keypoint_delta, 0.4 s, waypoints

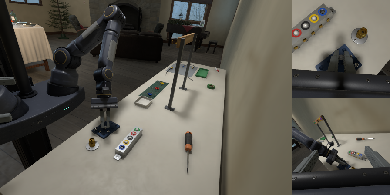R -326 214 325, 87 7 48, 43 35 -83, 110. L -140 447 524, 13 83 -54, -97 0 -24, 11. Camera 493, 5 49 87, 100 -9 0

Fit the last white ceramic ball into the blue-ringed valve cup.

R500500499 L545480426532502509519502518
